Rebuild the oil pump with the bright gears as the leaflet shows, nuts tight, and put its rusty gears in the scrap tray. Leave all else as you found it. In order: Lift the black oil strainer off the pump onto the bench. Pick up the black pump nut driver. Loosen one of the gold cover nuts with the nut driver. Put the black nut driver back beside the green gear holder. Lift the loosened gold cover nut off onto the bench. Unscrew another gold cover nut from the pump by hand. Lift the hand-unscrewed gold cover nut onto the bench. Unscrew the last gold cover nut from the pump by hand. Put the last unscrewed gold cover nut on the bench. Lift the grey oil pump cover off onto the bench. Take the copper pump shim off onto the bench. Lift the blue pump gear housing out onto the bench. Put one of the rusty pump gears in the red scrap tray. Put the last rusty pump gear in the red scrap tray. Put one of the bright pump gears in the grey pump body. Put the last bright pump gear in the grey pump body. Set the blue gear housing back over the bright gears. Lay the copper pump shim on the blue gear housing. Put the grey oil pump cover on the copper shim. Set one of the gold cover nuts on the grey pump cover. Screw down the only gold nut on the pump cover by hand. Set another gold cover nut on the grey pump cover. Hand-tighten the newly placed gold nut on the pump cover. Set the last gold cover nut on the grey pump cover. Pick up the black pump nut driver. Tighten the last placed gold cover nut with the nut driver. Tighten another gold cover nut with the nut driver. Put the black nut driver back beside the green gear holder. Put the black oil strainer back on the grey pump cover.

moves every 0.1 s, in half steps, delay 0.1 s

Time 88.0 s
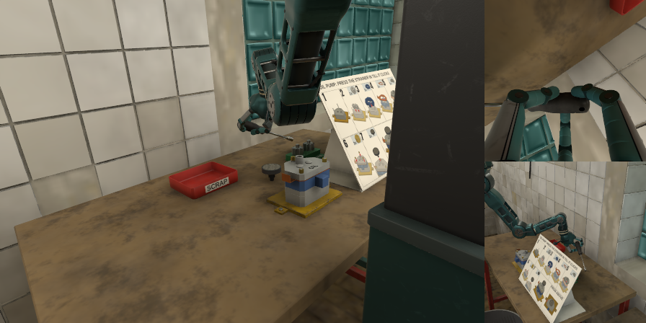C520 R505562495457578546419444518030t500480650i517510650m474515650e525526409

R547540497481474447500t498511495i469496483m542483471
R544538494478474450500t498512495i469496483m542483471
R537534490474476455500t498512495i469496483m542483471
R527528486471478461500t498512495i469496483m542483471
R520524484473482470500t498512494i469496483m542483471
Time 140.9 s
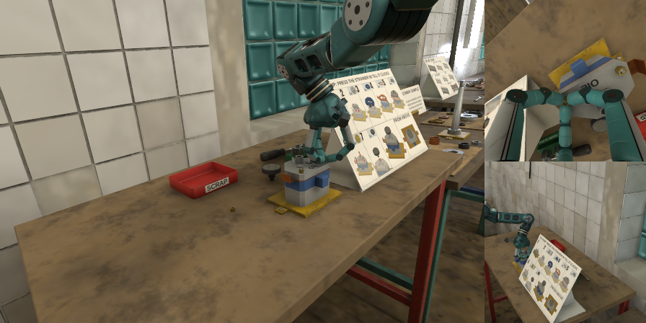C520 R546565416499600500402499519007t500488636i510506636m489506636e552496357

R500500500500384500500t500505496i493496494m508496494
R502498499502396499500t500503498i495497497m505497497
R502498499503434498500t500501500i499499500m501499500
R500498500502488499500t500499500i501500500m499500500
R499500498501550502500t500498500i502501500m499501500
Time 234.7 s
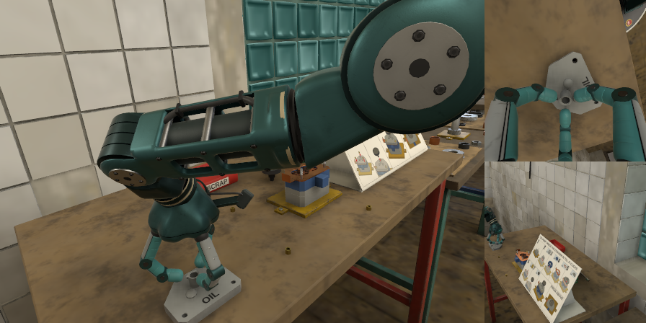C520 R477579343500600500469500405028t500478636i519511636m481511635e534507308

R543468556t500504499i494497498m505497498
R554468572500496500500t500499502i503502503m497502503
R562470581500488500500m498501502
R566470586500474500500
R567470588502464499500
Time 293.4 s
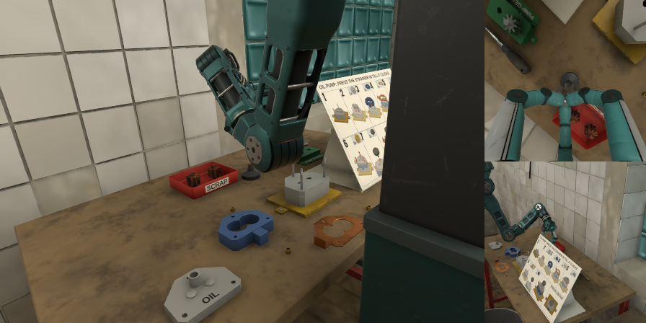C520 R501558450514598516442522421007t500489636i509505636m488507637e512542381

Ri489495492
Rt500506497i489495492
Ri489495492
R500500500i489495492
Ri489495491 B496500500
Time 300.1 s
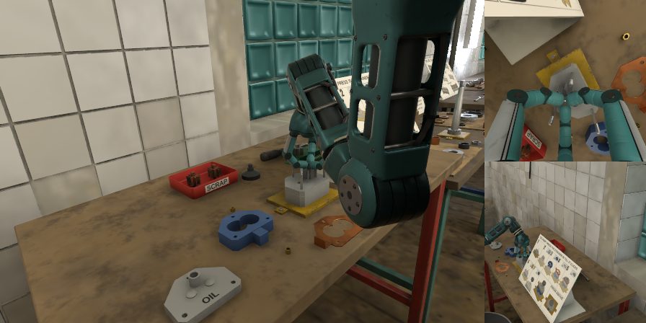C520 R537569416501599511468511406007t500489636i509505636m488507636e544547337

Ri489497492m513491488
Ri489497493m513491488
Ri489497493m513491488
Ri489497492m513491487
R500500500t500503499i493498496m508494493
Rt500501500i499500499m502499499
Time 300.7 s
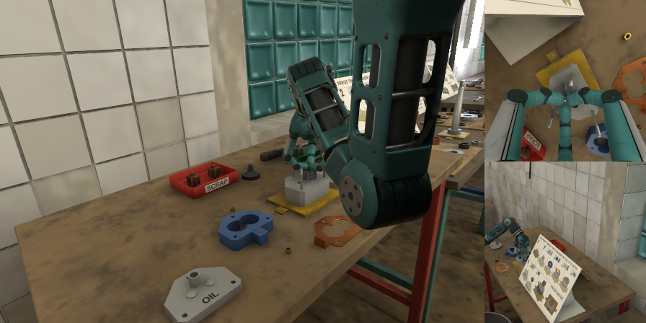C520 R537569416501599511468511406007t500488637i509505636m488507636e544547337

Rt500499500i501500500m499500500
Rt500498500i502501500m499501500
Rt500498500i502501500m498501500
Rt500497500i503501500m498501500
Rt500493500i507504500m494504500
Rt500490500i510506500m492505500
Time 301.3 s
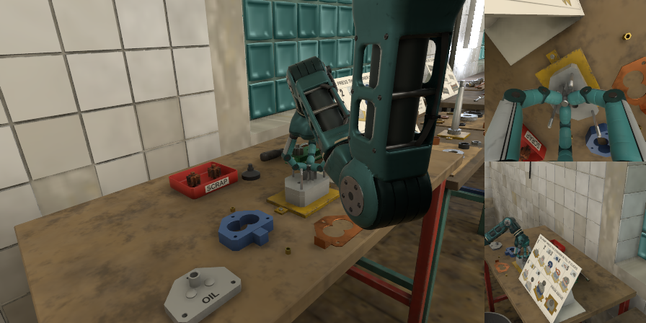C520 R537569416501599511468511406016t500484637i513508636m485509637e544547337

Rm494503500
Ri505503500
hold
hold
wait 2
R500486500
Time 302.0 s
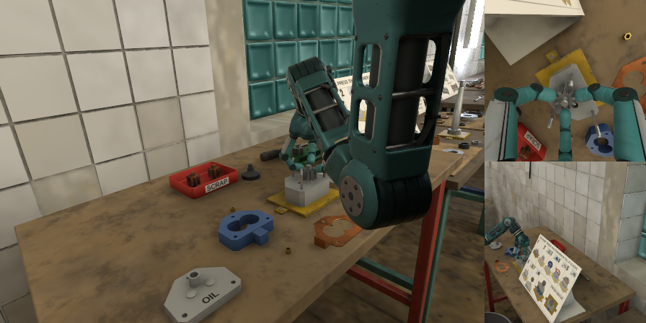C520 R537569416501599511468511406032t500476637i521512636m479512637e544547337

R500472500t500504500i498499500m503498500
R495460503498502501500t500502499i498499499m502499499
R487458509498504501500t500505497i495497497m506497496
R465464526498508501500t500500499i499500500m501500500
R442474542497514502500t500502499i497498498m504498498
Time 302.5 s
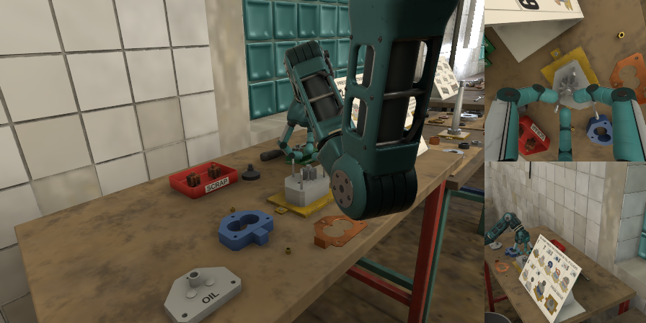C520 R534561419501599511465511407024t500480635i518510635m483510635e541546346

R426492555494530502500t500500502i500500502m499500502
R421506558492544503500t500501500i498499499m502499499
R424514556493552504500t500504498i494496497m506497497
R433516550493556504500t500500501i500500501m499501501
R435520547493556504500t500499501
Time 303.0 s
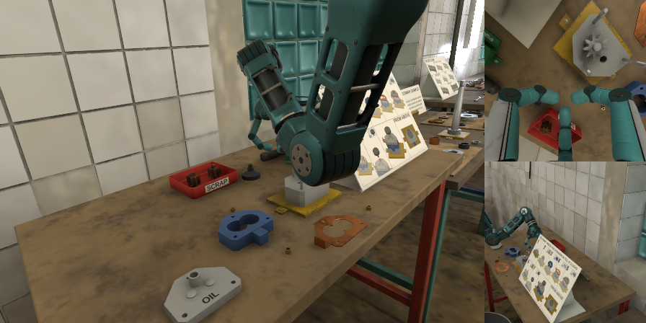C520 R515562432501600505433504426017t500482635i514508634m486508634e529540367

R433520548495552503500
R433520550497542502500
R438518547496532501500
R447516539497520499500
R457514529498510501500
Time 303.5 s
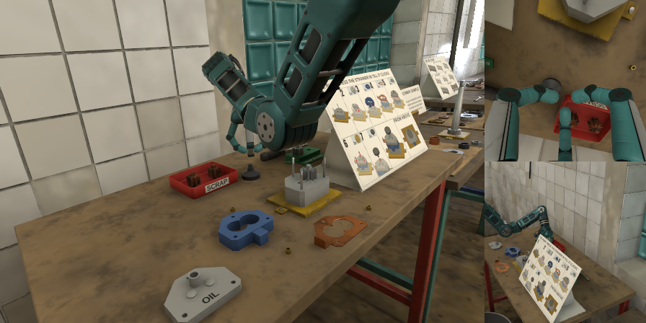C520 R499567444501600500412501452023t500480636i517510636m483510636e517529382

R470510520499504503500
R482506512501504502500
R491502508
R497500502500500500500
R500500500
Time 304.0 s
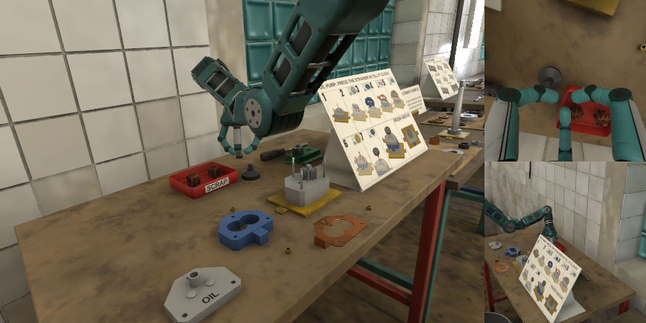C520 R495568447500600500411500455023t500480636i517510636m482510636e514526385

hold
hold
hold
B504500500
B517500500
B533500500
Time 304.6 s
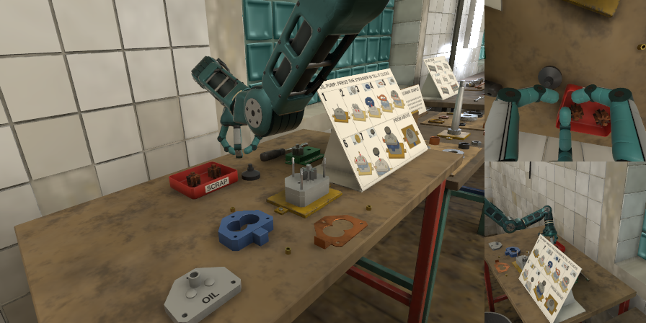C520 R494568448500600501411500455023t500480636i517510636m482510636e512526387

B545500500
B546500500
B538500500
B521500500
hold
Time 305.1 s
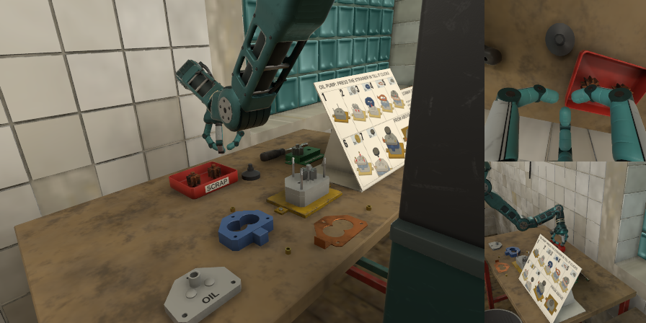C520 R480570465500600499411500455023t500480636i517510636m482510636e500526402

hold
hold
hold
hold
hold
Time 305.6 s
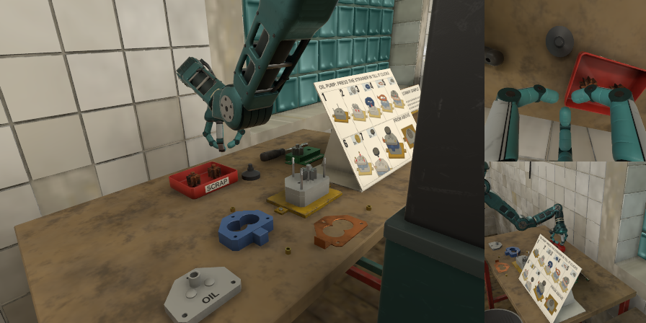C520 R482568464500600500411500455023t500480636i517510636m482510636e500526401

hold
hold
hold
hold
R513502508500504500500
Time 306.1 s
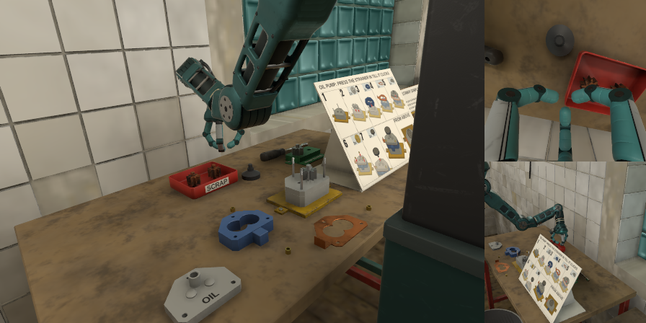C520 R482568463500600500411500455023t500480636i517510636m482510636e500526401

R531500513500508500500
R556496518499514498500
R572496521501518497500
R592496529501522497500
R601496535501526497500
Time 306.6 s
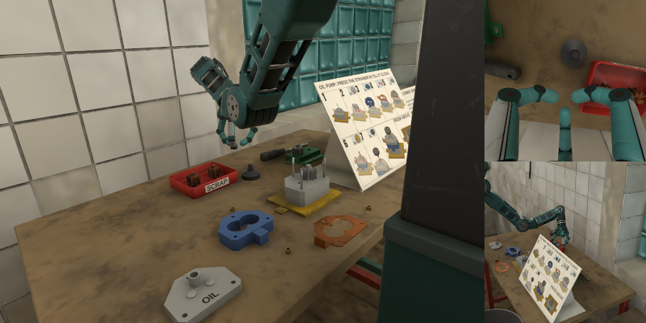C520 R496568468501600500406501467023t500480636i517510636m482510636e507526404

R608494538501528494500
R608494538503528493500
R608496535503526493500
R606498535504526495500
R596498531502524496500
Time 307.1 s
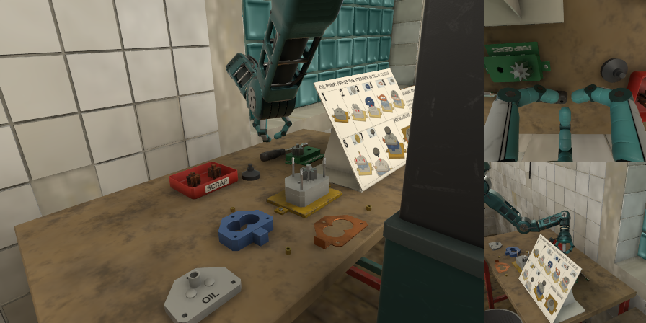C520 R524567478505600501401505490023t500480636i517510636m482510636e518523412

R585500529502520496500
R569504523501516497500
R553510517502512499500
R531512510
R515514504502502499500
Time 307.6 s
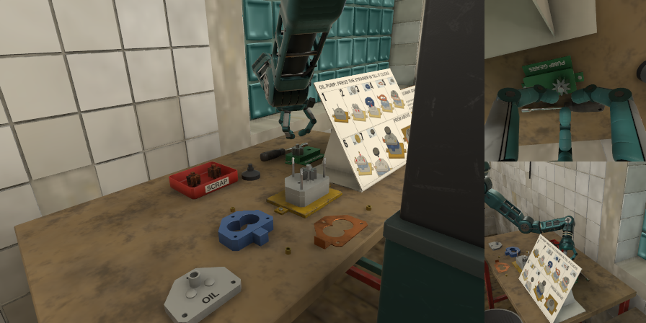C520 R541568483506600501400506503023t500480636i517510636m482510636e525519417

R504510502
R501506502
hold
R500502500
hold
hold
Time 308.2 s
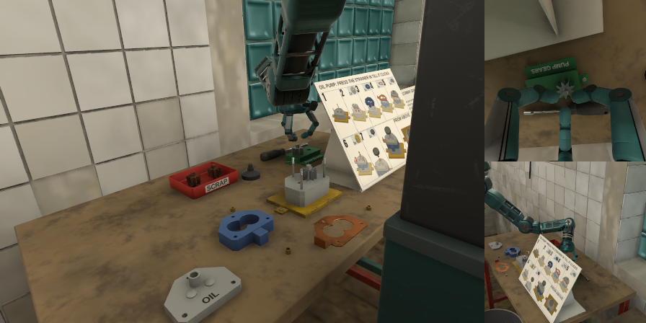C520 R541570483507600501400507503023t500480636i517510636m482510636e525519417

hold
R500510500500502500500
R501520502
R502528503
R501528502
R500524500
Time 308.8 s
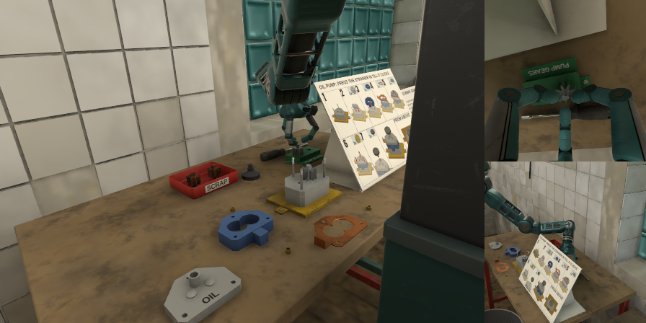C520 R542575484507600501400507504023t500480636i517510636m482510636e525518418

R500518500
hold
R500502500
hold
Rt500505500i496498500m504498500
hold
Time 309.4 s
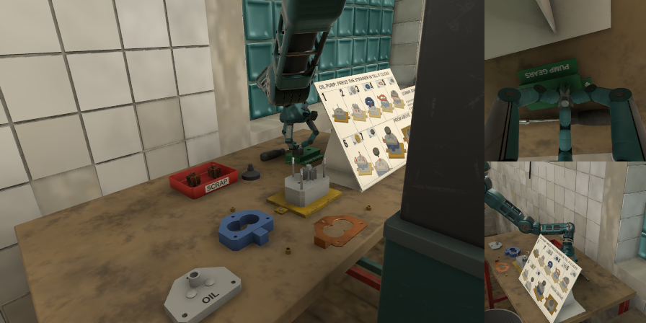C520 R541577484507600501400507504022t500481636i517510636m483510636e525518418

Rt500505500i496498500m504497500
Rt500504500i496498500m504497500
Rt500504500i496498500m504497500
Rt500504500i496498500m504497500
Rt500498500i496498500m500500499
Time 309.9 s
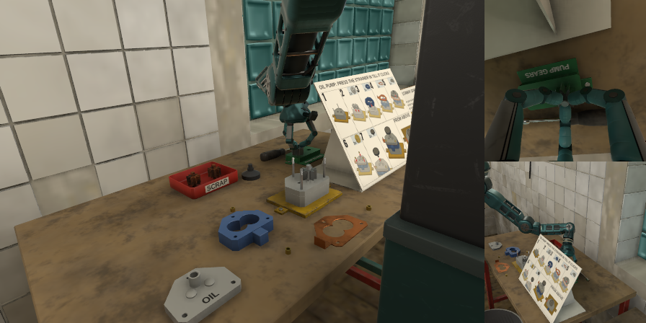C520 R542577484507600501400507504009t500487637i511506637m489507637e525518418

Rt500501499i498499499m502499498
Rt500504497i495497496m506496495
Rt500507496i493496494m509495494
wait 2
R500486500
R496472498500498500500
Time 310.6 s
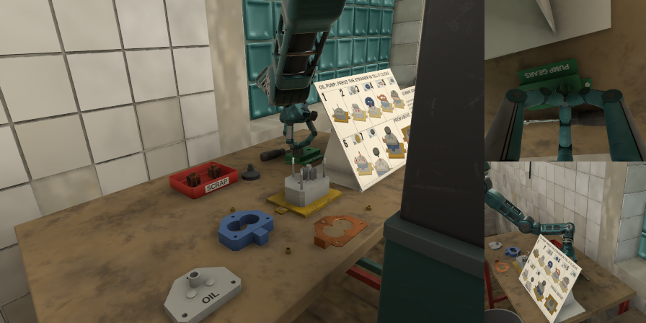C520 R541577484507600501400507504007t500488636i510506636m489506636e525518418

R479466495500492500500
R456470489500484500500
R432474481500474500500t500506496i493496494m508495494
R412478477498464501500i491495493m509494493
R403482474498452501500t500507495i490494492m511493492
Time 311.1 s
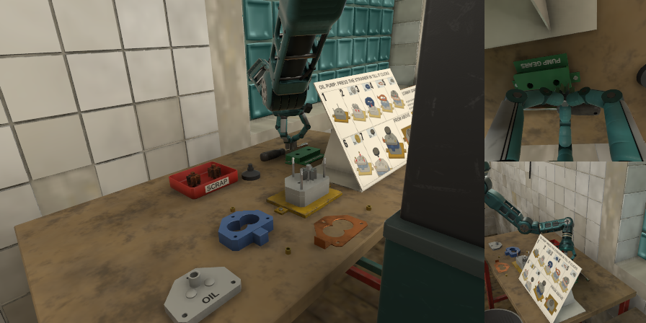C520 R531570481507600502401507490007t500488636i510506636m489506636e520523413

R403484474498446501500m511493492
R408488475498442501500m510493492
R415488478501442502500
R418490478501442502500
R418490478501442502500
